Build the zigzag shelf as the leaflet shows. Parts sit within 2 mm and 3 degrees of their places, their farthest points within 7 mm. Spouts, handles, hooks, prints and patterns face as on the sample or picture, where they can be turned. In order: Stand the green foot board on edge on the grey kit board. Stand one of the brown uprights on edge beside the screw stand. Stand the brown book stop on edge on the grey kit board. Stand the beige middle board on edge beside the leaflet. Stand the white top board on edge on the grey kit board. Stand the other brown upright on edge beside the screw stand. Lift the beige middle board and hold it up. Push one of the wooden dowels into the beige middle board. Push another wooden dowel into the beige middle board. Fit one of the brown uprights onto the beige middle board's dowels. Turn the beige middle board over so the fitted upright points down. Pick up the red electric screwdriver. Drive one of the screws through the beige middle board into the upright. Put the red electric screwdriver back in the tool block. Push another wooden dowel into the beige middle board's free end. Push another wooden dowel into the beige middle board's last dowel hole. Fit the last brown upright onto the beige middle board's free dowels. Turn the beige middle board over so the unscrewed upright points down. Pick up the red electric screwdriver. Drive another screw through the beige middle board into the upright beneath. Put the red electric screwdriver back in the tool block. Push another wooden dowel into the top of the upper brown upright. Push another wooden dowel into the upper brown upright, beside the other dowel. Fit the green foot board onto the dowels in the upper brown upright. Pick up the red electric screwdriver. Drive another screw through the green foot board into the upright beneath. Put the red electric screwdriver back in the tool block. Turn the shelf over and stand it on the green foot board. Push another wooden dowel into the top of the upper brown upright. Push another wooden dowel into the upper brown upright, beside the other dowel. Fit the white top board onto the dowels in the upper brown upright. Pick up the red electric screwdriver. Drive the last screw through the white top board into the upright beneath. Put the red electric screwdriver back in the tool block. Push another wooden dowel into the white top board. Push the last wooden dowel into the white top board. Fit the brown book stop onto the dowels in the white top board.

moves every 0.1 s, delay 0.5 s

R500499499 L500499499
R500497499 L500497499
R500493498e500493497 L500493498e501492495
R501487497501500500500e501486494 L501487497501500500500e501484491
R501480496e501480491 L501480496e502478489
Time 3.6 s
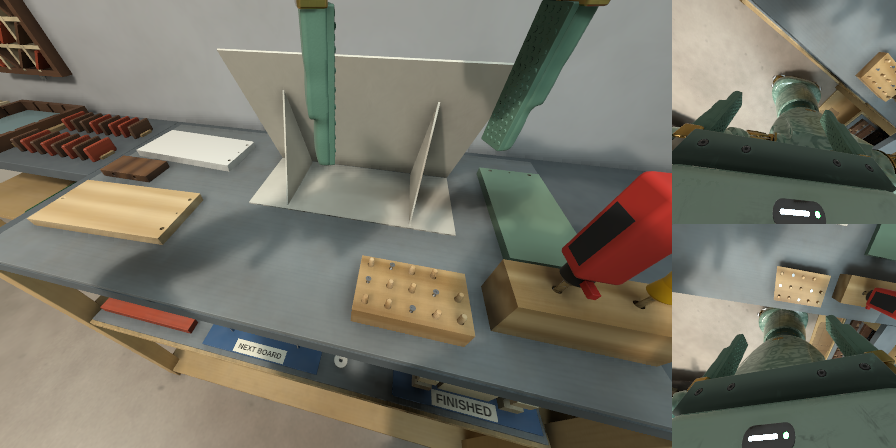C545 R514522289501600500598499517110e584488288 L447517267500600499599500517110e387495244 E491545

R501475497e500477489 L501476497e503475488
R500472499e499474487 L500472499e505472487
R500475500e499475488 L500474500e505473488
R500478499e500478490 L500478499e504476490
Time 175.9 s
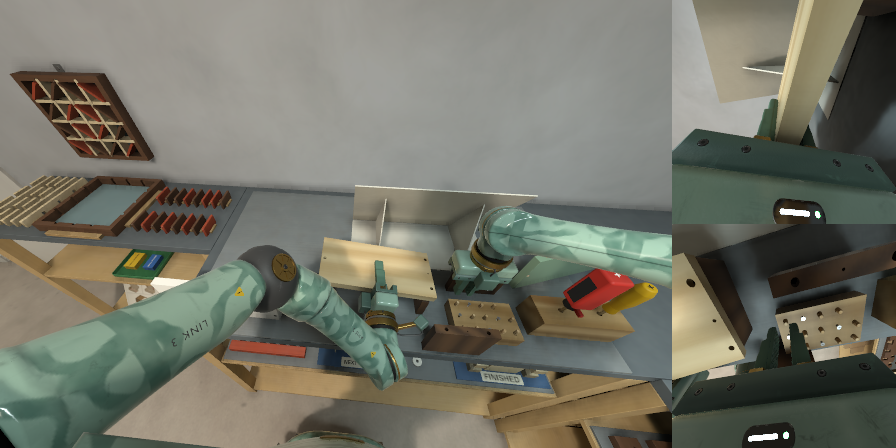C546 R576634323501600500600499493016e623552274 L528628337507500600485599501018e476575296 E505546

L499505500e496508497
L499504500e497507497
L499505500e497507497
L500497499e501497501
hold
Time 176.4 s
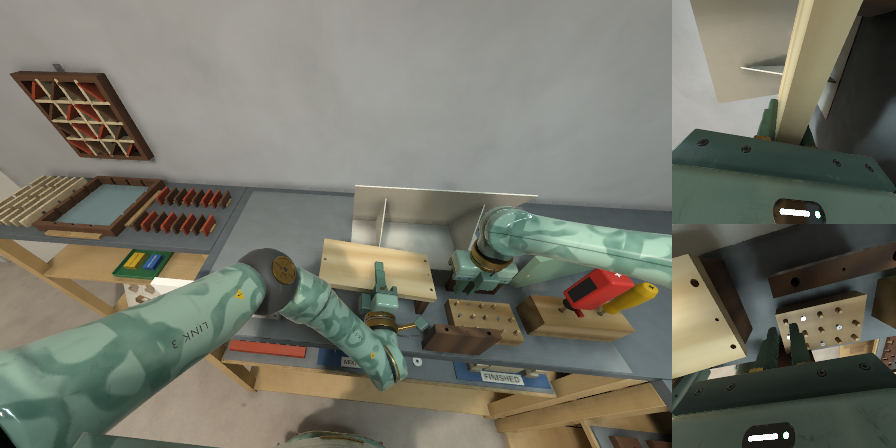C546 R576634323501600500600499493016e623552274 L528630337506500600485599501018e476577295 E505546

hold
hold
hold
hold
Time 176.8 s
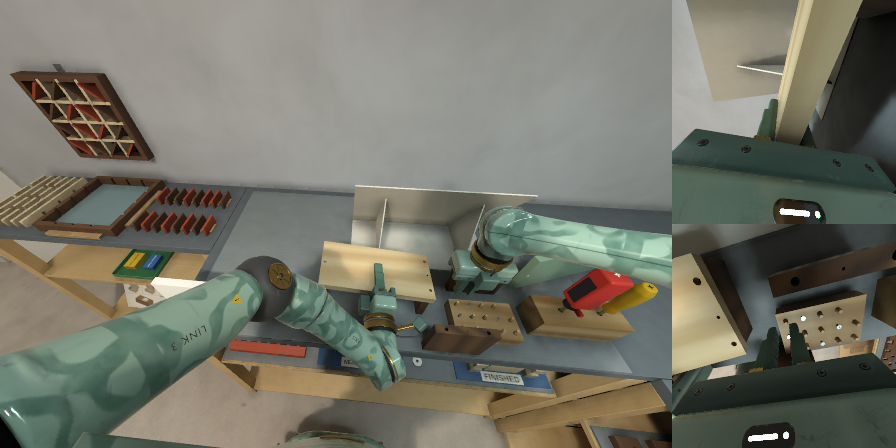C546 R576634323501600500600499493016e623552274 L528631337506500600487599501018e475579295 E505546

R500507498 L499499500
R500515496
R500521495
R501522496
R501518497
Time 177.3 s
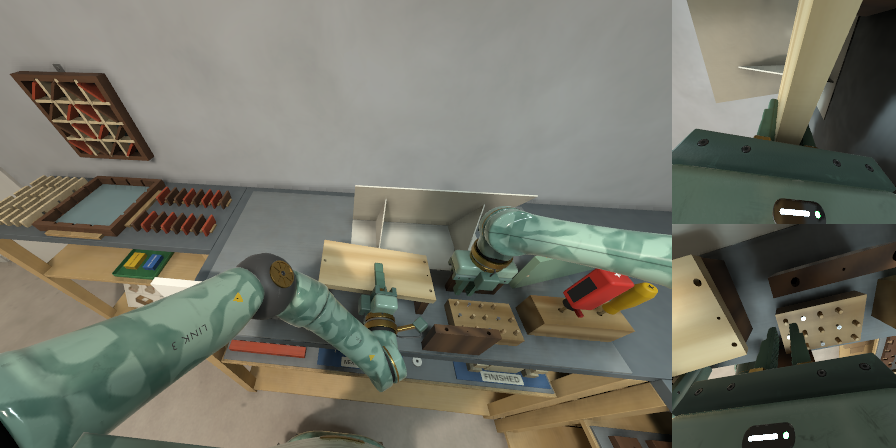C546 R576634323501600500600499493016e623552274 L528631337507500600485599501018e475578295 E505546

R500512498500500501500
R500506500
hold
hold
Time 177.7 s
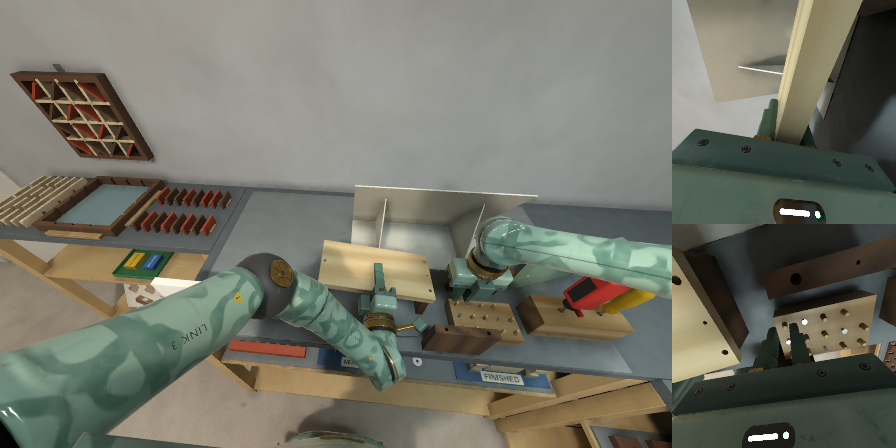C546 R576643321501600500600499493016e622556274 L528631337507500600486599501018e475578295 E505546

R499499499500500500483
hold
hold
hold
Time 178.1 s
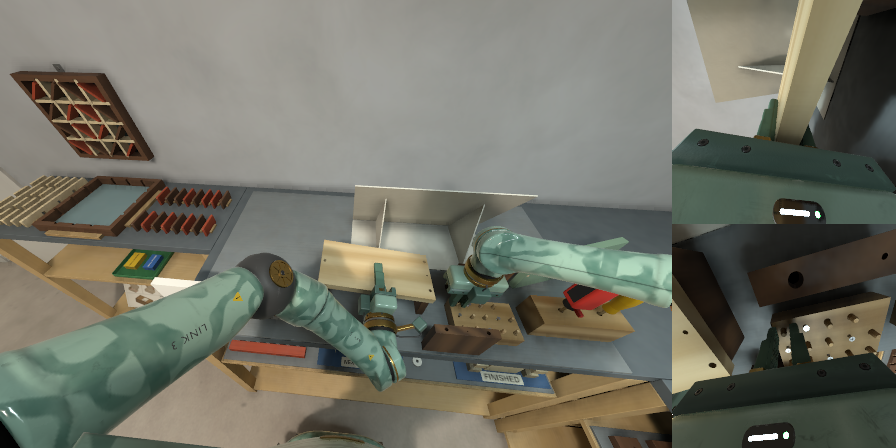C546 R576646321500600500600500493016e622558274 L528631337507500600486599501018e475578295 E505546

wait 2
R500495500
R500491500
R499484500500499500500
R499477501500497500500
R496468504500493500500
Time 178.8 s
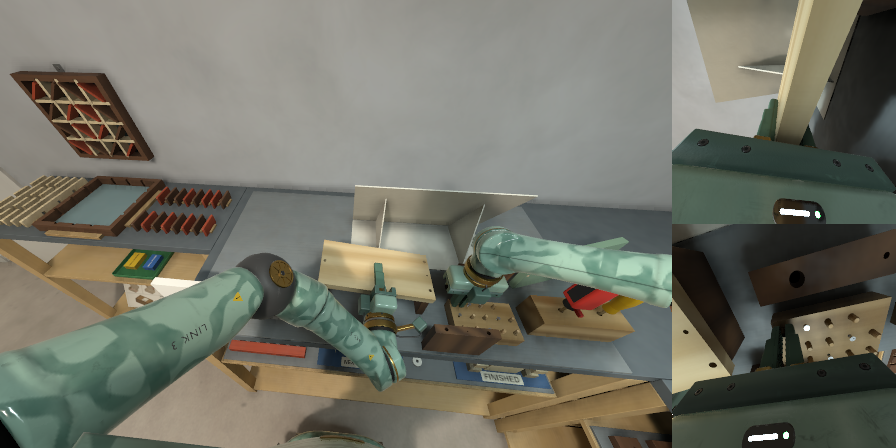C546 R576646321500600500600500493006e622558274 L528631337507500600486599501018e475578295 E505546

R493462507500488501500
R490459510500483502500
R489460512501479502500
R488468513501476502500
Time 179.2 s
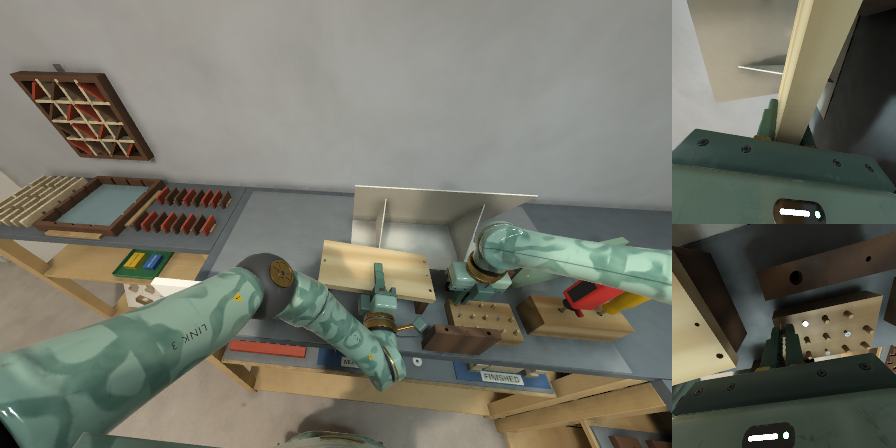C546 R576638322500600500600500496006e623555273 L528631337507500600486599501018e475578295 E505546

R488478513501474502500
R488488514502472502500
R489496513502472502500
R489499513502472502500
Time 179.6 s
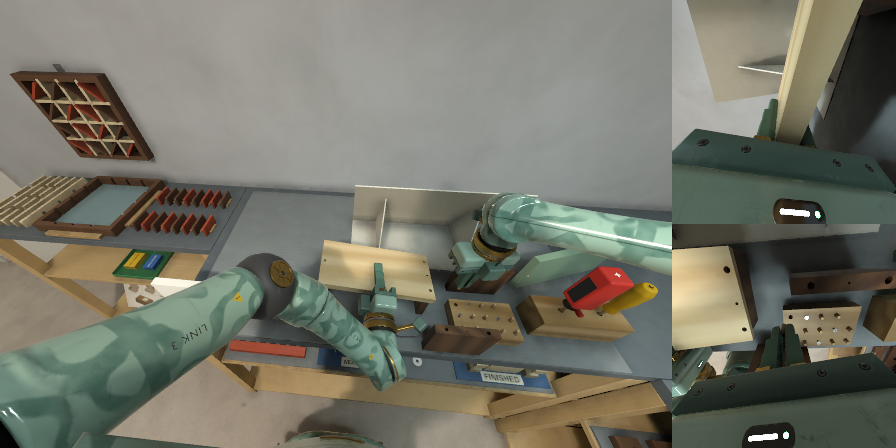C546 R573623326497600501598502518006e623549275 L528631337506500600486599501018e475578295 E505546

R490500513503471502500
R490500513503471502500
R489501513503471503500
R488503514504471503500
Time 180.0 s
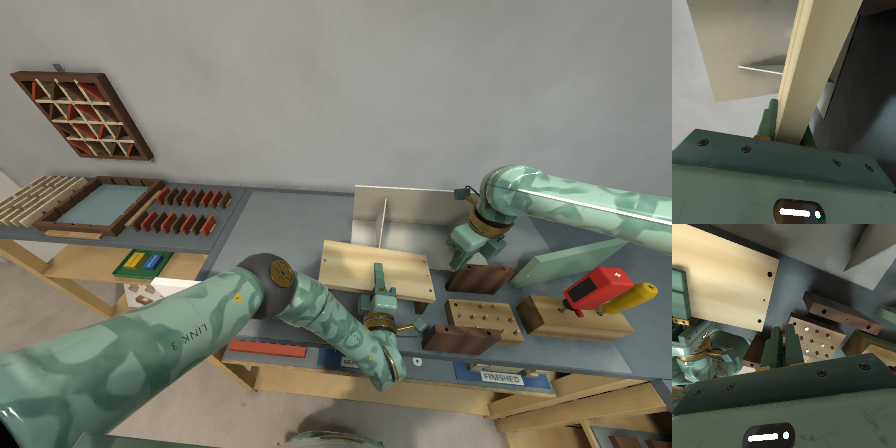C546 R568617332494600501583505555006e620548278 L528631337507500600486599501018e475578295 E505546

R487507515505472502500e488507510
R488510515504474502500
R489511515504477502500
R491510511503483501500
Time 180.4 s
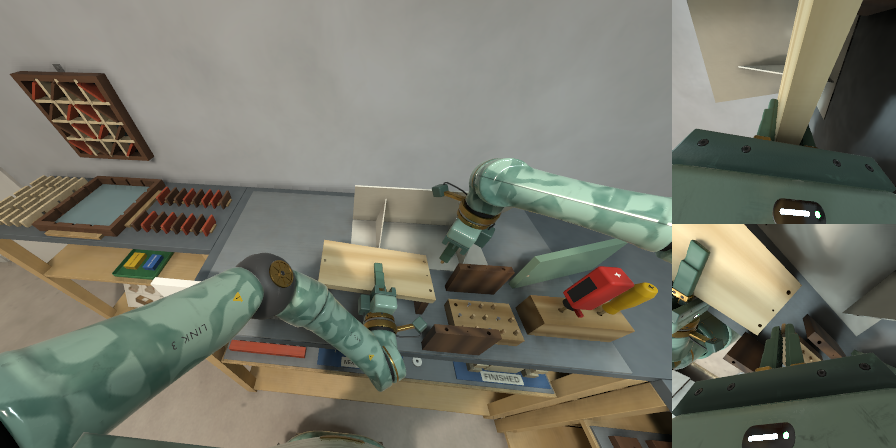C546 R563617337490599501553505585006e616551282 L528631337507500600486599501018e475578295 E505546

R494507507502489500500
R497503503502495500500
R499500501501498500500
hold
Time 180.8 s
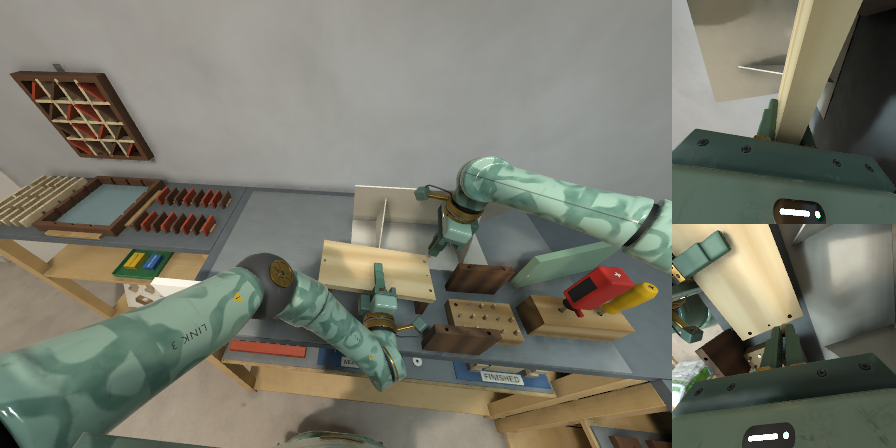C546 R557622344486599502514500599006e610555286 L528631337507500600486599501018e475578295 E505546

hold
hold
hold
hold
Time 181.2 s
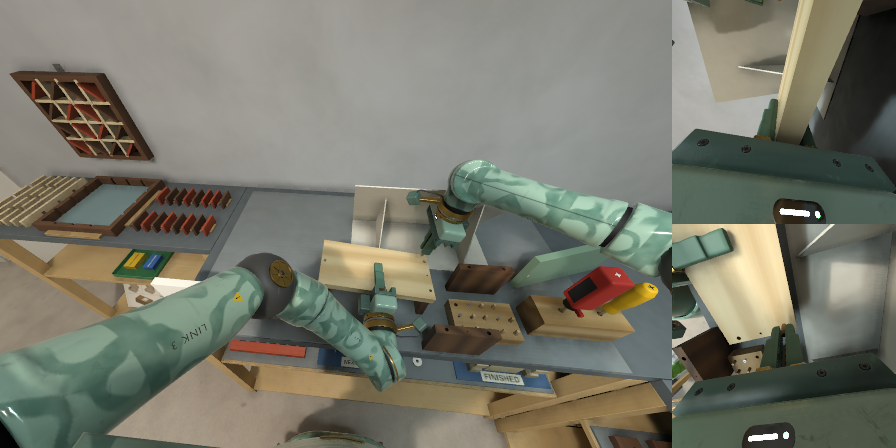C546 R556624346486599502507499600006e608557287 L528631337507500600486599501018e475578295 E505546

R502501498
R505504497500500501500
R507507497499500501500
R508508497
R505508497
R502507498
R500507499500500500500
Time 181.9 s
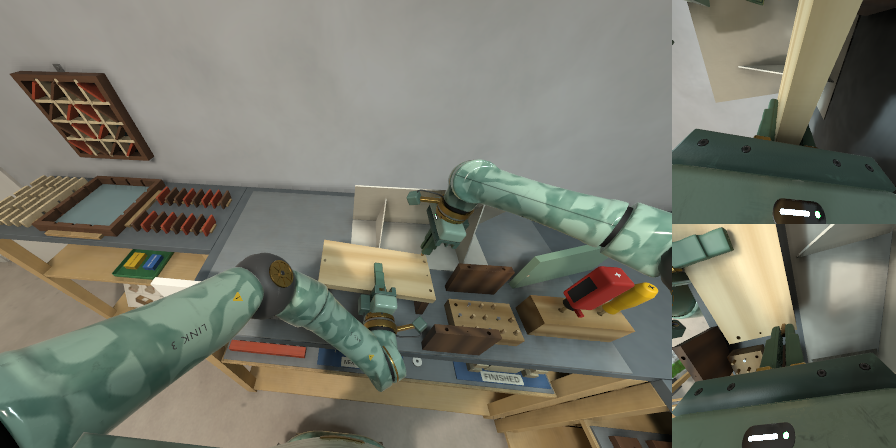C546 R557624345486599502507499600006e609557287 L528631337507500600486599501018e475578295 E505546

R499507500
R499506500
R499504499
hold
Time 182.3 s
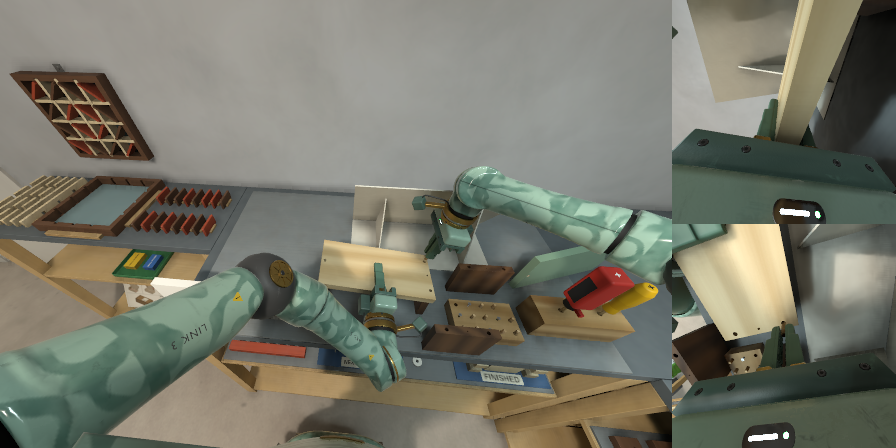C546 R560628344485599501507500600006e610559286 L528631337507500600486599501018e475578295 E505546

hold
hold
R500501500
hold
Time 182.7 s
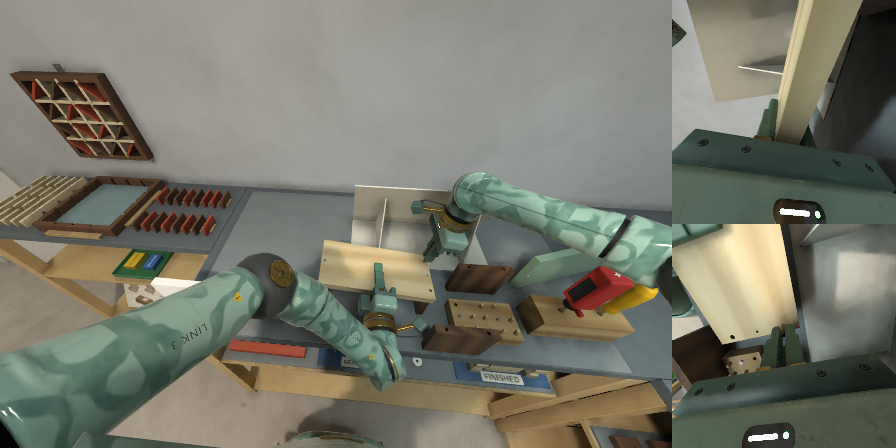C546 R559630344484599501507500600006e609560286 L528631337506500600485599501018e475578295 E505546

R500499500
hold
hold
L500499499500500501500
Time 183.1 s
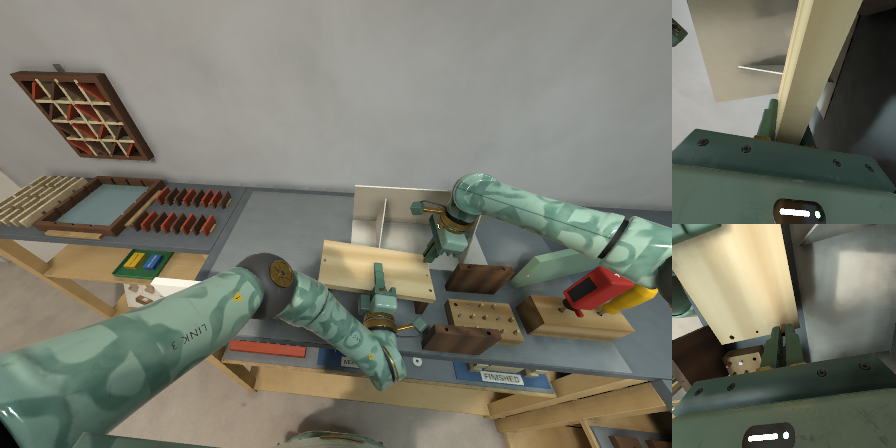C546 R559630344485599501507500600006e609560286 L528631337506500600486599501018e475578295 E505546

R499498499500500500511
hold
hold
hold
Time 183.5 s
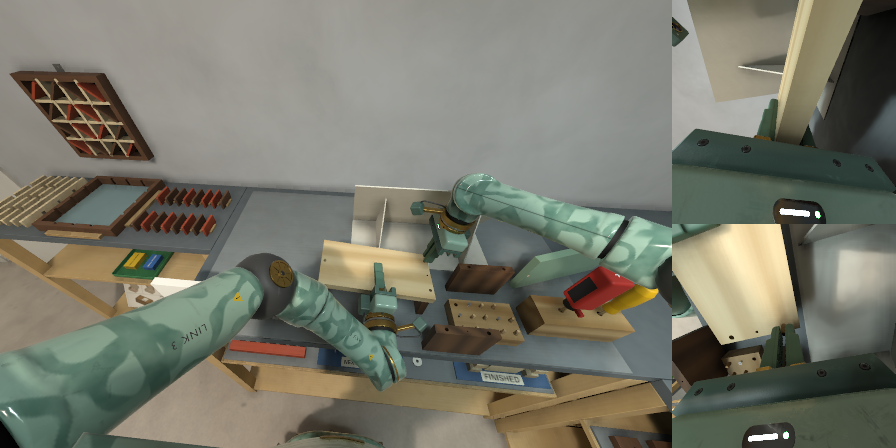C546 R559630344485599501507500600006e609560286 L528631337506500600486599501018e475578295 E505546

hold
R501494500
R503486499500500500483
R502487499
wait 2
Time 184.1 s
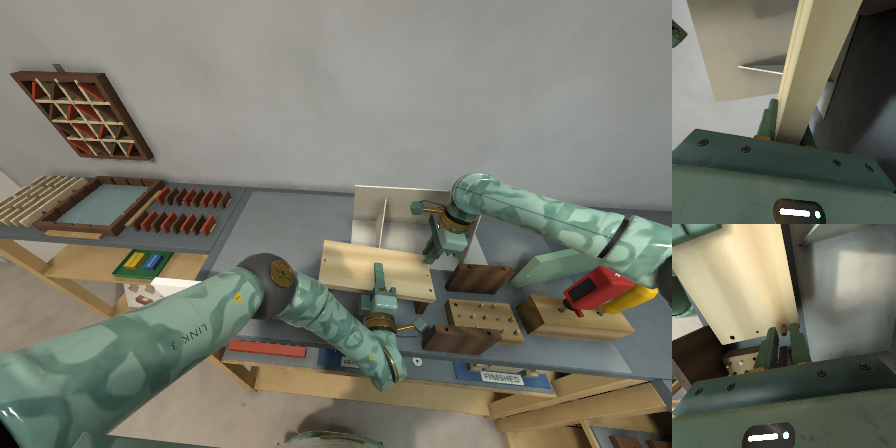C546 R559630344485599501507500600017e609560286 L528631337506500600486599501018e475578295 E505546

hold
R500501500
R499504500
R498507499
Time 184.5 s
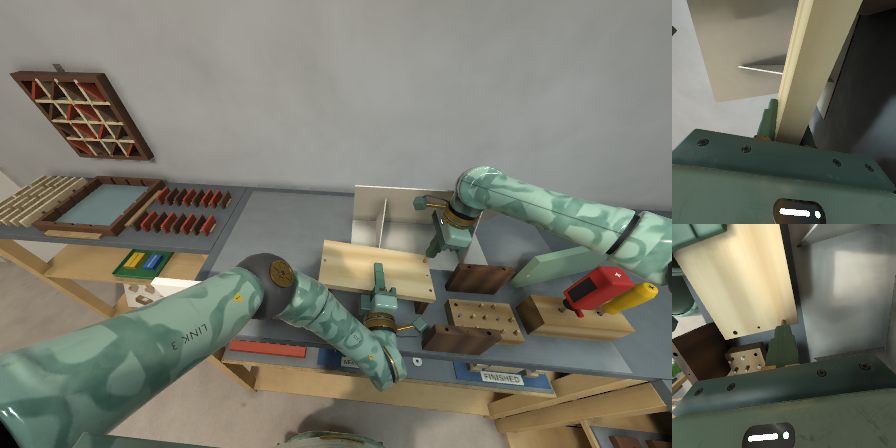C546 R560626344485599501507500600000e610558285 L528631337506500600486599501018e475578295 E505546

R498509499
R499509499
R499510500
R499509499 L500499500
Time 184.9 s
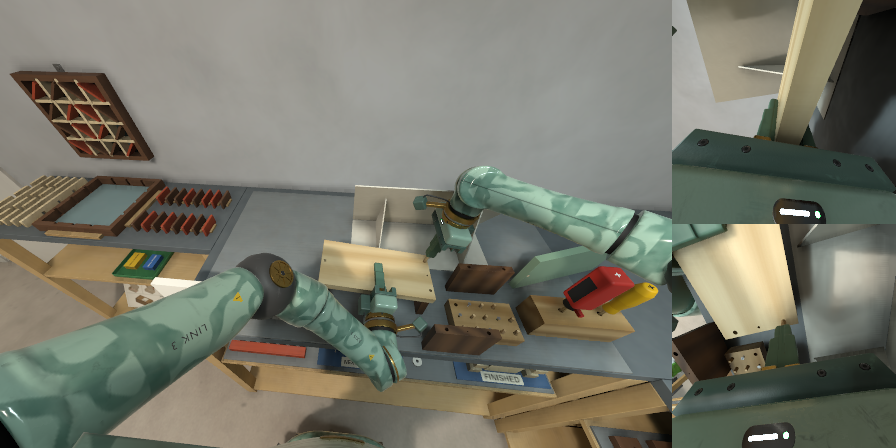C546 R560627345485599501507500600000e610559286 L528631337506500600486599501018e475578295 E505546

hold
hold
hold
R499507499
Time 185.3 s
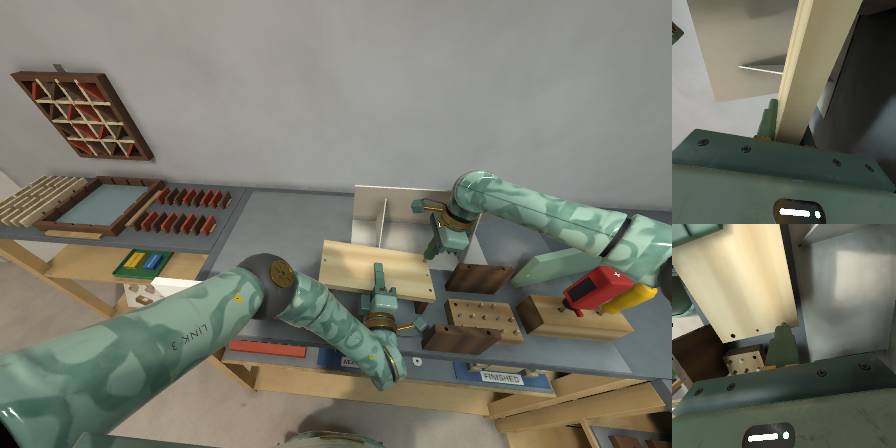C546 R559629345485599501507500600000e609560286 L528631337506500600485599501018e475578295 E505546

hold
hold
R500503499
R501498498499501500500
R502490495499504500500
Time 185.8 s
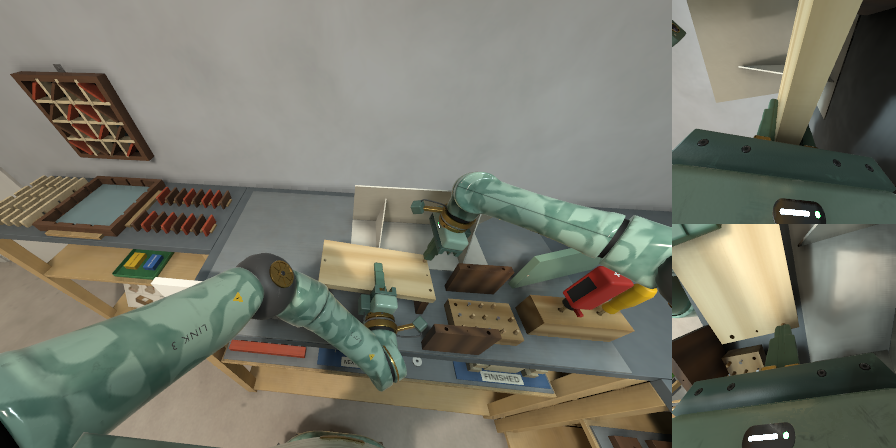C546 R559630345485599501507500600000e609560286 L528631338506500600485599501018e475578295 E505546

R504482490499508500500
R507480483498515499500
R509482477497521498510
R510487475496526497509
R509492474496528497511
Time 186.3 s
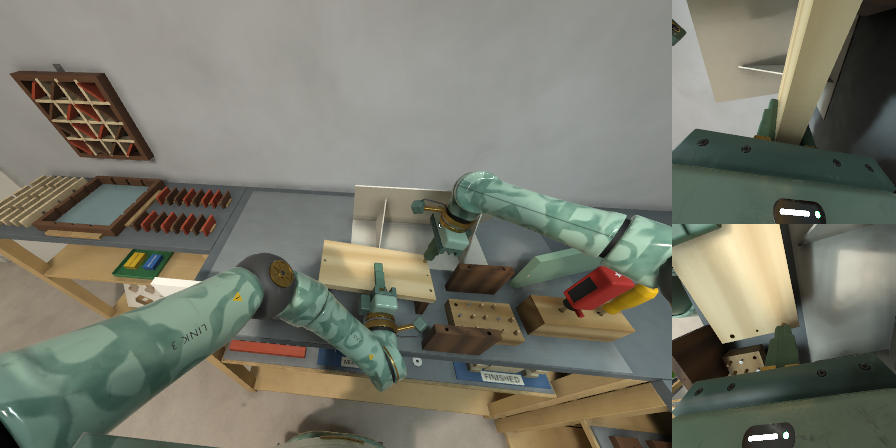C546 R560628344485599501509501600000e610559285 L528631337507500600486599501018e475578294 E505546

R508496475496530497500
R508498476496530498500
R508500477497530498500
R508500478497530497500
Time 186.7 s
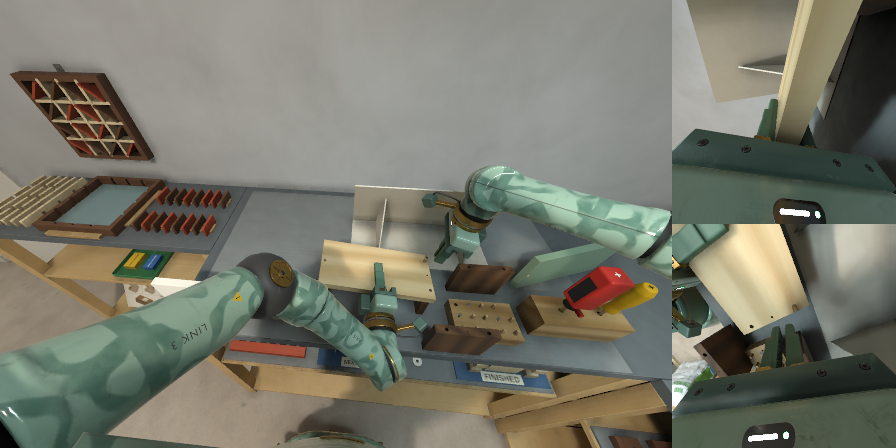C546 R564621334488599501542504591008e617554280 L528631337506500600485599501018e475578295 E505546

R508501478497530497500
R508503478498530497500
R509510477499529497500
R509517476499529497500
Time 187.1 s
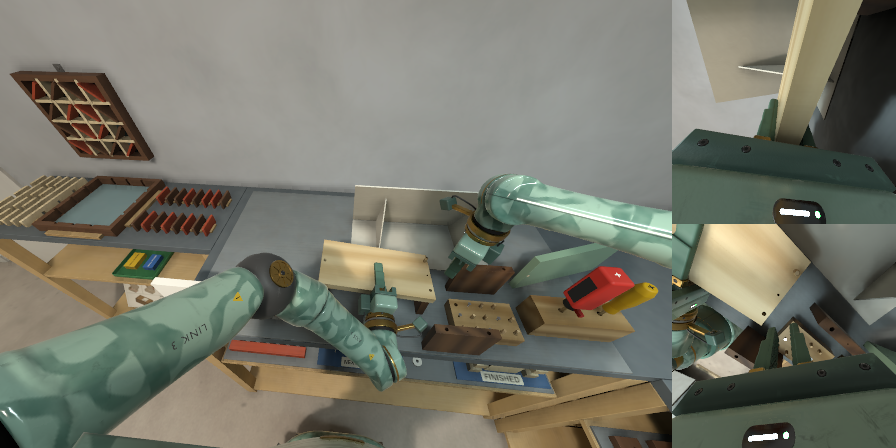C546 R567620326492600501573505568017e623550275 L528631337506500600485599501018e475578295 E505546

R509526475499527498500
R508529477499523498500
R506524482499517498500
R504517488500511499500
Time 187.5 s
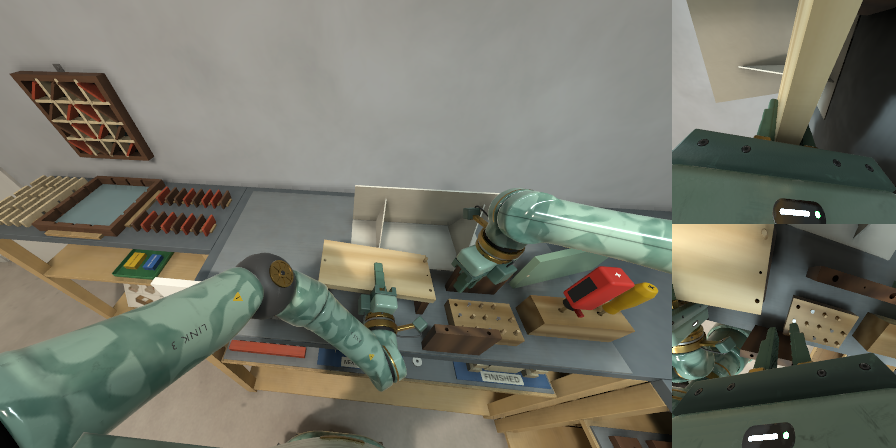C546 R571622317497600501595502531017e627549270 L528631337506500600485599501018e475578295 E505546

R502509494500505500500
hold
hold
hold
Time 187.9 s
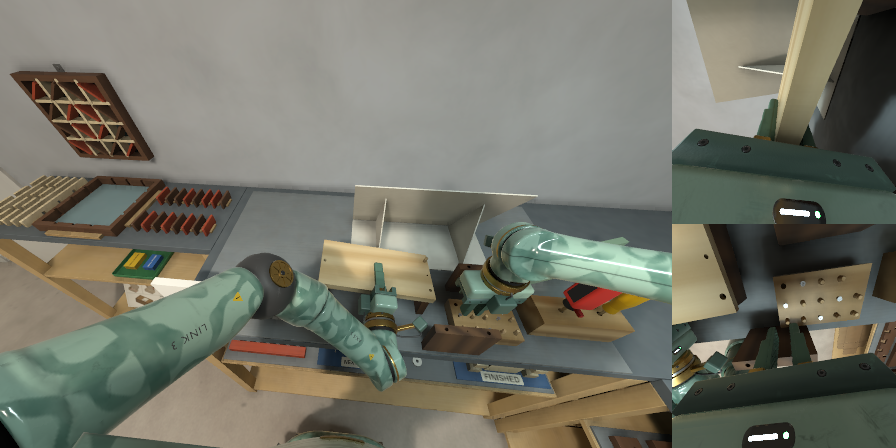C546 R575633308500600500600500498017e629553265 L528631337506500600485599501018e475578295 E505546

hold
hold
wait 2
R500506500
R500514500
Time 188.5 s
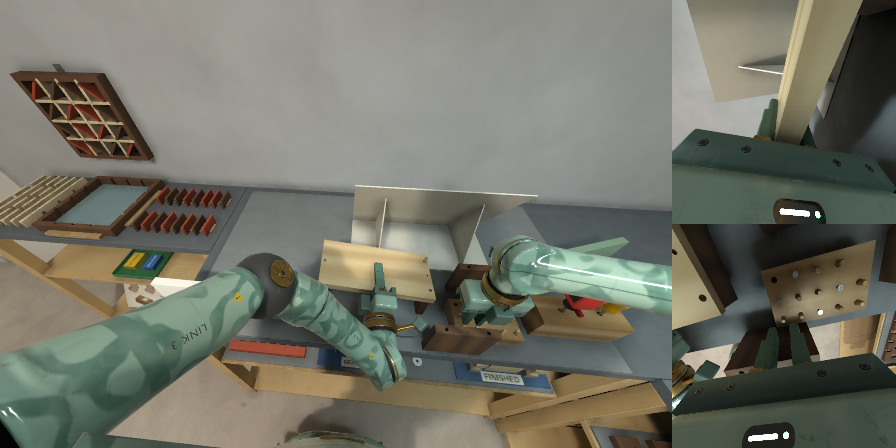C546 R575635306500600500600500493017e629554264 L528631337506500600485599501018e475578295 E505546

R499519500
R499520500
R500516500
R500511499
R500505499
hold
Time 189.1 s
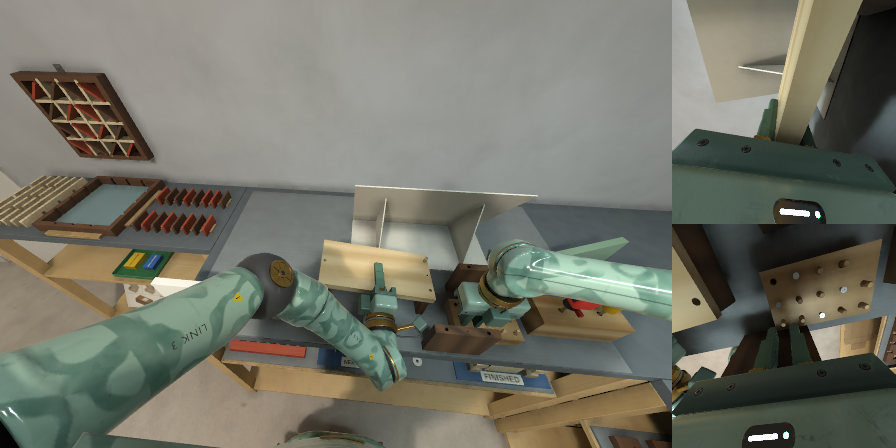C546 R575640306500600500600500493017e628556265 L528631337506500600485599501018e475578295 E505546

hold
R499500499500500500483
hold
hold
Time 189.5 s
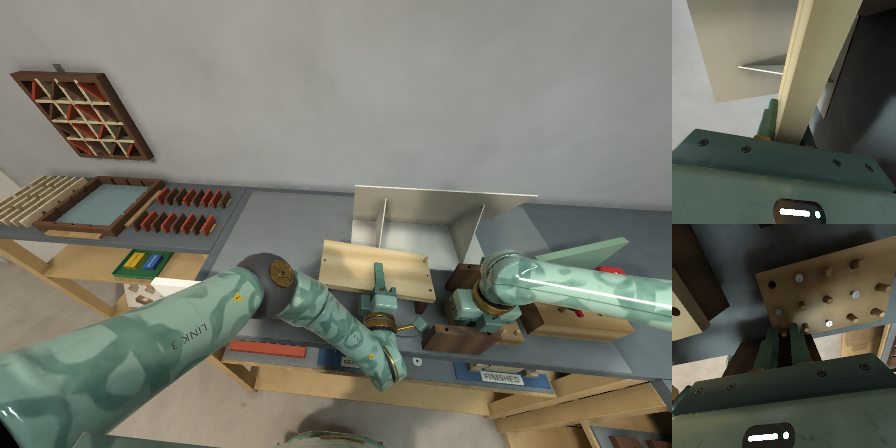C546 R575645306500600500600500493017e627559266 L528631337506500600485599501018e475578295 E505546

R500499500
hold
hold
hold
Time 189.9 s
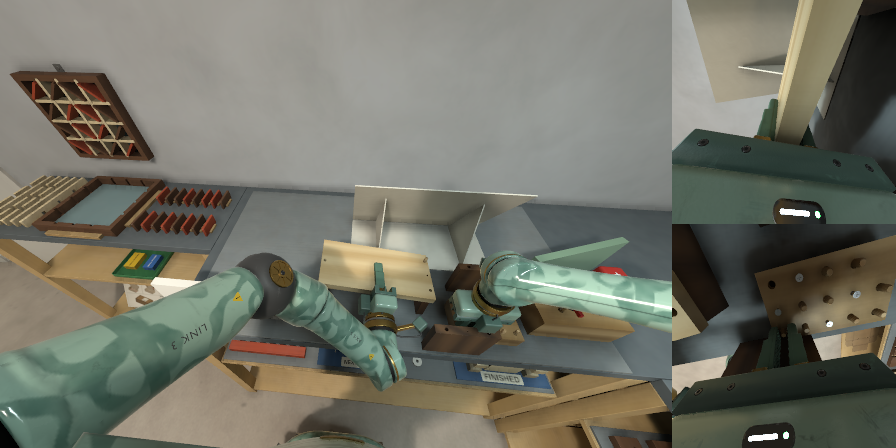C546 R575646306500600500600500493006e627559266 L528631337506500600485599501018e475578295 E505546

R500496499
R499490499
R498482501500499500500
R497474502500496501500e502485502
R494466506500492501500
R490461509500487502500
R486464513500481503500
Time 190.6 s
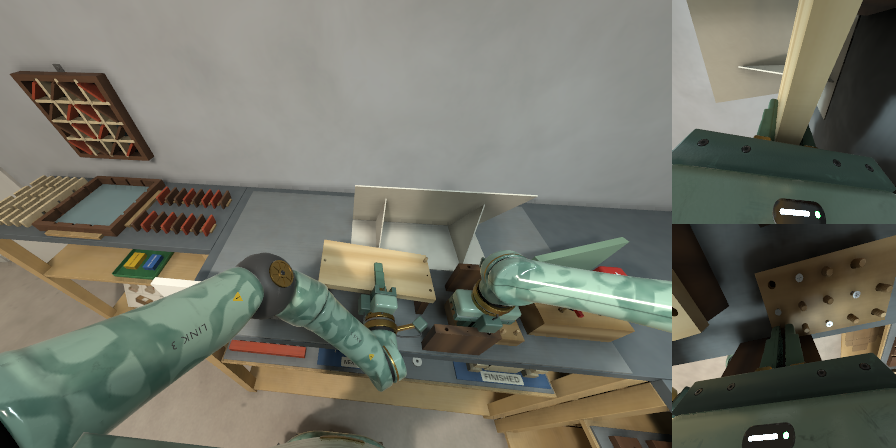C546 R575644306500600500600500493006e628558265 L528631337506500600485599501018e475578295 E505546

R484471515501476503500
R483482517501472504500
R483492517502470504500
R483498518503470504500
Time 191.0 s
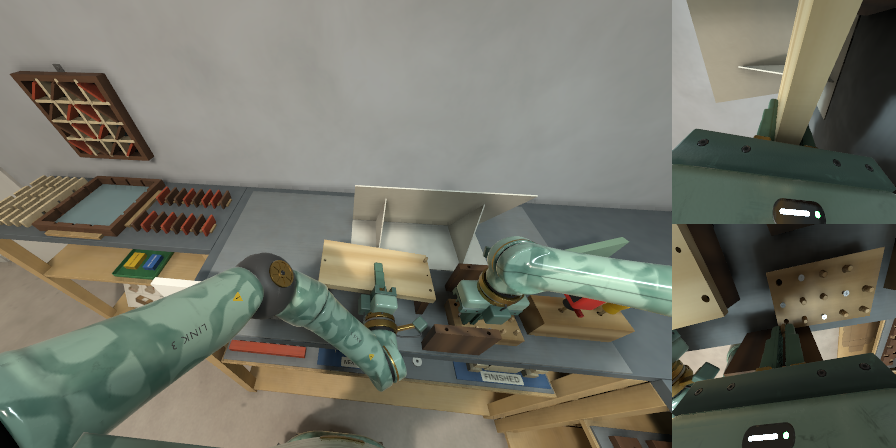C546 R573633308499600501600501502006e628551267 L528631337506500600485599501018e475578295 E505546

R482501518504470504500
R482503517504471504500
R484504517504474504500
R488505513503481503500
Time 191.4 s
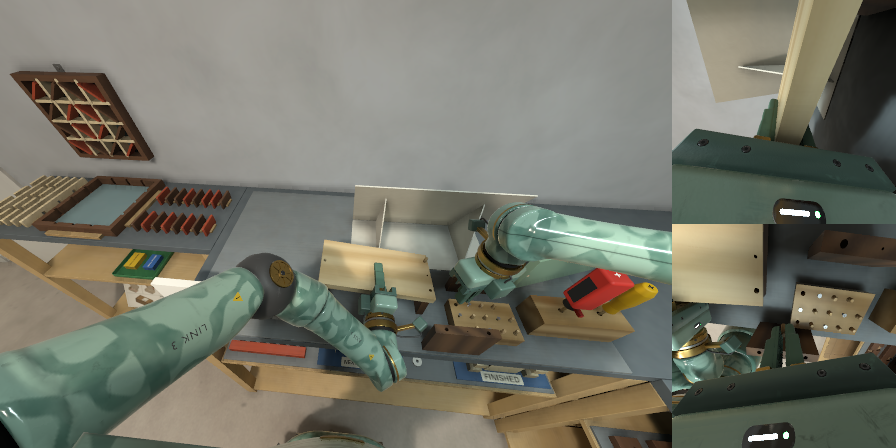C546 R567622315494600500592506538006e625550272 L528631337506500600485599501018e475578295 E505546

R491504509502488501500
R495502504
hold
R500499499500500501500
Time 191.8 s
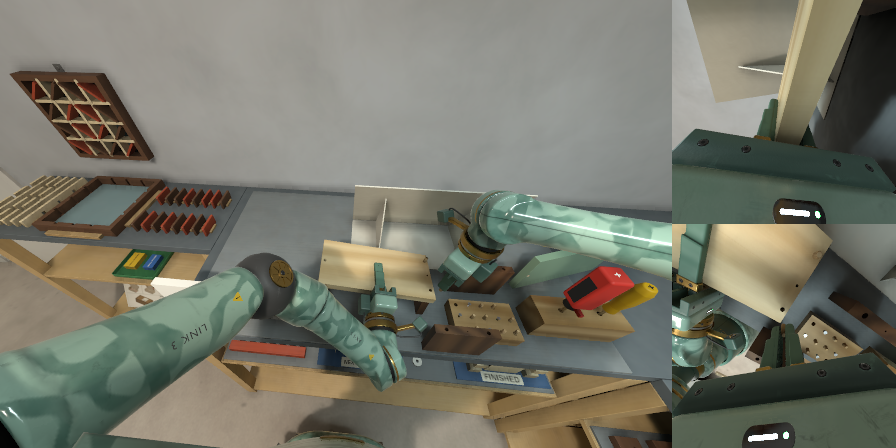C546 R559623322488599501568508573006e621553277 L528631337506500600485599501018e475578295 E505546

R500499499
hold
hold
hold
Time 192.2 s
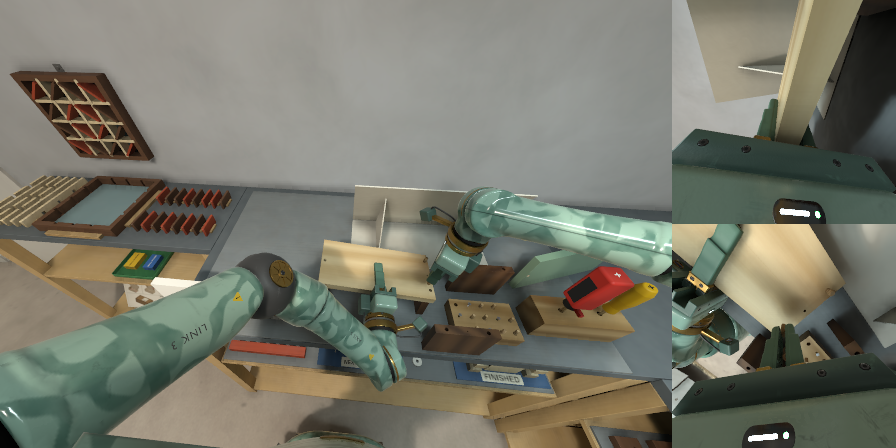C546 R556625326486599501556507583006e618555279 L528631337506500600485599501018e475578295 E505546

R502502497
R505505495
R506507494
R505507495
R502508497
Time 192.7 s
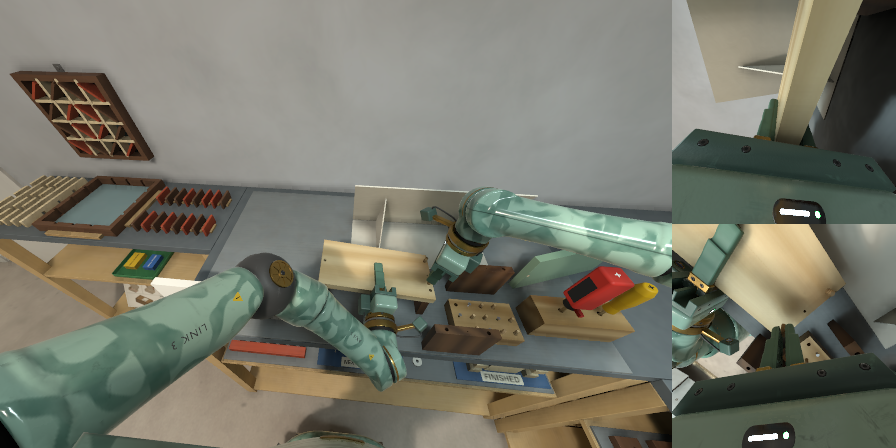C546 R556625326485599501556508583006e619555279 L528631337506500600485599501018e475578295 E505546

R499508499
R498507500
R499505500
R500504500
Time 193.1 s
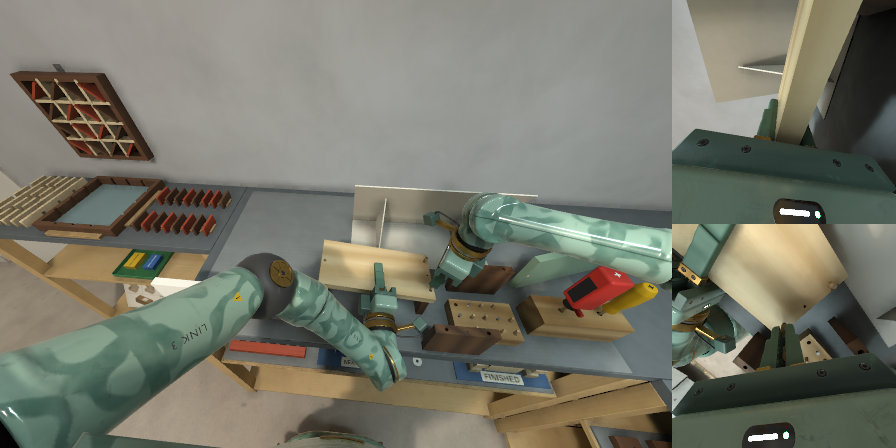C546 R558627324485599501556508583006e620556277 L528631337506500600485599501018e475578295 E505546

R500503500500499499500
hold
hold
R500500499500500500500
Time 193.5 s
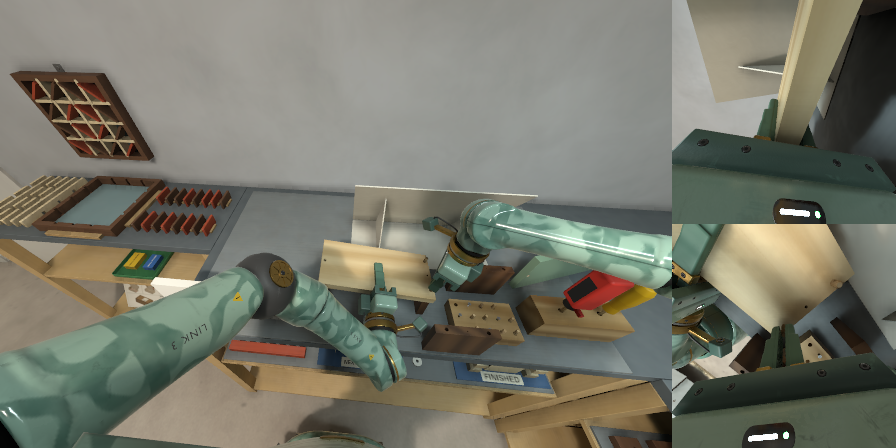C546 R558630324485599501556508583006e620557277 L528631337506500600485599501018e475578295 E505546

R500499500
hold
hold
hold
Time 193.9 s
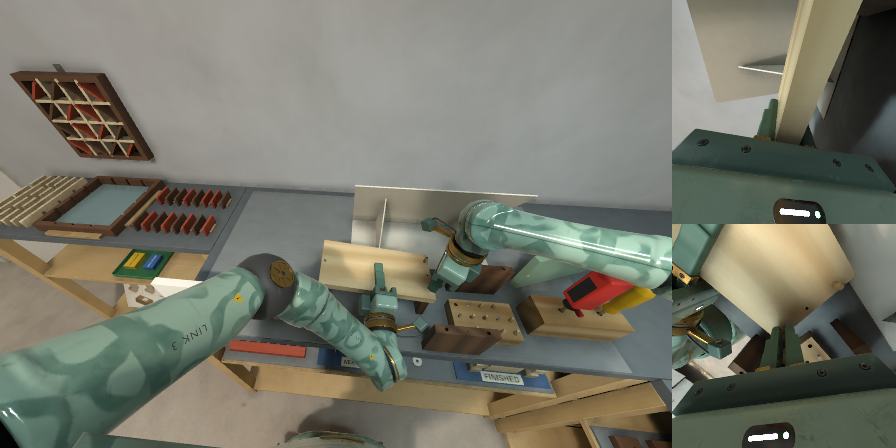C546 R558631324485599501555508583006e619558277 L528631337506500600485599501018e475578295 E505546

hold
R500499499
hold
hold
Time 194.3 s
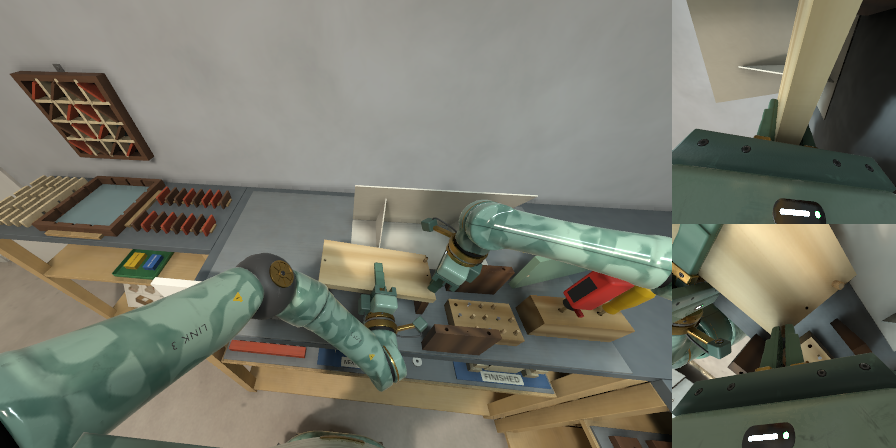C546 R558631324485599501555508583006e619558277 L528631337506500600485599501018e475578295 E505546

hold
R500499500500500500511
hold
hold
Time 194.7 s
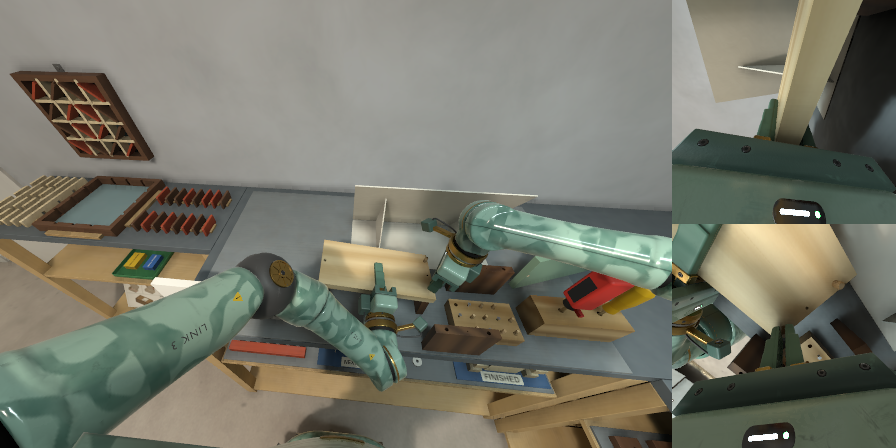C546 R558631324485599501555508583006e619558277 L528631337506500600486599501018e475578295 E505546

R501493499
R503485498500500500483
R502486498
R501493499
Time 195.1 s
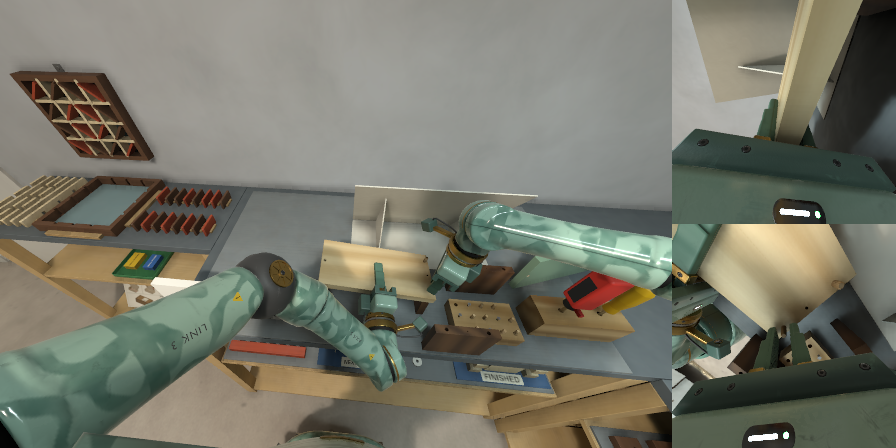C546 R558631324485599501555508583017e619558277 L528631337506500600485599501018e475578295 E505546

hold
hold
R499502500
R499505500
